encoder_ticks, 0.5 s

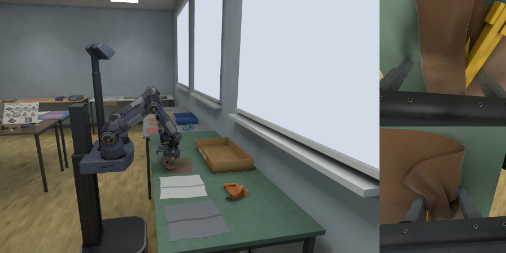R joints 4 52 11 101 -28 44 -61, 426 -117 26, -20 15 -97, -98 -1 20, 51. L joints -18 57 5 107 -29 17 -43, 416 -34 18, 4 -29 -96, 100 1 4, 110. Torso joints 593. Base. Camera 312 -1622 688, 17 95 -25, 99 -17 0
2092,2640,2171,3197,1731,2543,1352,51,1845,2701,2104,3262,1723,2237,1564,110,593,0,0,2048

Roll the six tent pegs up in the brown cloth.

2031,2597,2092,3322,1640,2327,1441,47,1833,2696,2095,3281,1722,2221,1574,110,593,0,0,2048
